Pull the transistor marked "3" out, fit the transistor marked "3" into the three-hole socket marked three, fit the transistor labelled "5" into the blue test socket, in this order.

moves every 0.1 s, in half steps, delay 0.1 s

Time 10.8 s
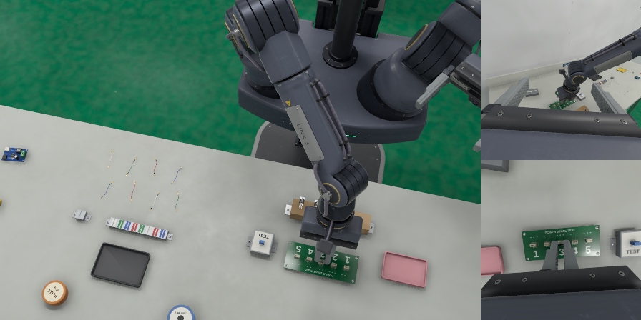C562 R535769335493595471403500525009e506666405 L582696370427516434433504574110e652681482

hold
R499504503
R499498503
hold
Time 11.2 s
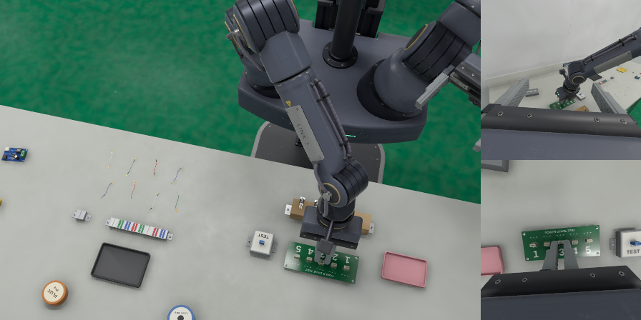C562 R535769335492595471403500525009e506666405 L582695370427516434433504574110e652681482

hold
hold
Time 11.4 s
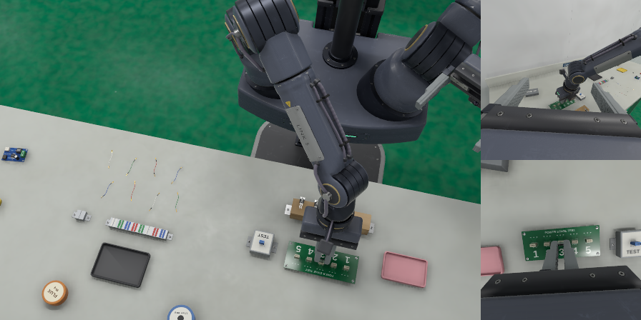C562 R535769335493596471403500525009e506666405 L582695370427516434433504574110e652681482

R499498503500500500510
R499498503500500500508
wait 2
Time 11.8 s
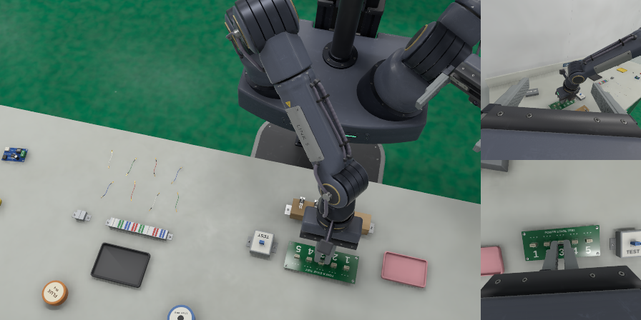C562 R535769335493596471403500525009e506666405 L582695369427516434433504574110e652681482

hold
hold
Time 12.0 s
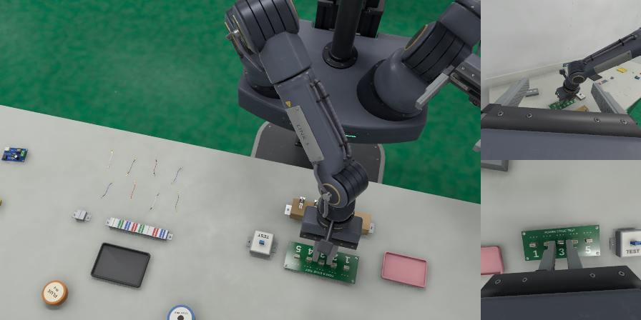C562 R535769335493596472403500525017e506666405 L582695370427516434433504574110e652681482

R499492503
R500480504
R501466508500498500500
